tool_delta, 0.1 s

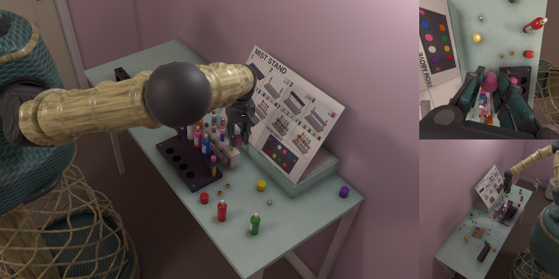R 92 920 926, 0 100 0, -97 0 -25, 27. Base. Camera 1901, 0 71 70, 100 0 0

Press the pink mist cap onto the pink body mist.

R477526468499500500473 B500500500
